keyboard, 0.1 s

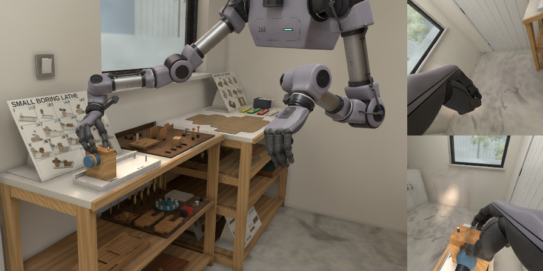R -339 365 1207, 43 84 -34, -46 -12 -88, 44, tips 15 19 124, 23 76 125, 5 80 125, -12 41 60, -27 39 54. L 202 280 864, 11 99 -12, 86 -4 52, 0, tips 15 -41 124, 21 -51 125, 5 -50 125, -11 -51 122, -29 -52 109. Base. Camera 493, 1 25 97, 100 -4 0

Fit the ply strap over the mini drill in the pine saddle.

R> z9 thumb 0 -1 0 index 0 1 0 ring 0 0 2 little 0 0 1
